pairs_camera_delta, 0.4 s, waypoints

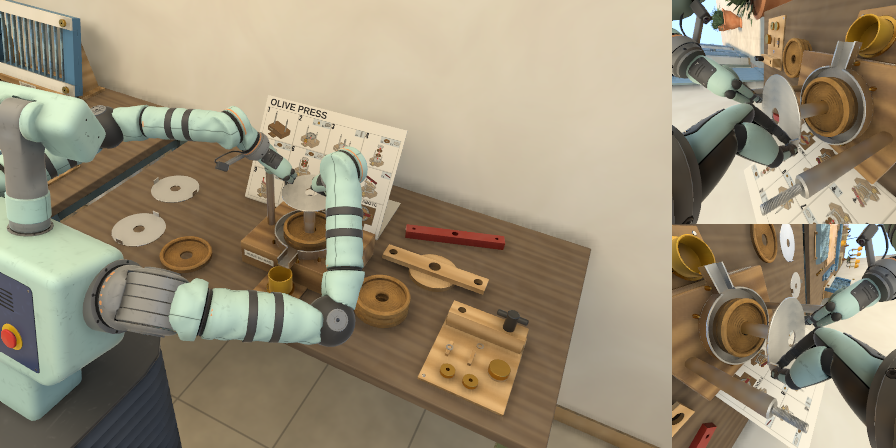R 0 -61 1228, 40 33 85, -83 -27 49, 0, tips 13 35 103, 14 44 104, 6 38 53. L -116 -107 1279, 18 25 95, -85 -44 27, 0, tips 14 -33 103, 14 -43 103, 5 -38 53. Base. Camera 1720, 5 -78 -62

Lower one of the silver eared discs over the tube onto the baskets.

R: position x=-3 y=+33 z=+30 rotation rx=-2.3 ry=-2.0 rz=+0.3 thumb thumb_x=+3 thumb_y=+23 thumb_z=-12 index index_x=+5 index_y=-22 index_z=-12 middle middle_x=+0 middle_y=+0 middle_z=+0 | L: position x=-6 y=+33 z=+27 rotation rx=-1.8 ry=-1.9 rz=-0.1 thumb thumb_x=+3 thumb_y=-20 thumb_z=-9 index index_x=+4 index_y=+17 index_z=-9 middle middle_x=+0 middle_y=+0 middle_z=+0 | base forward=+0 left=+0 turn_left=+0.0
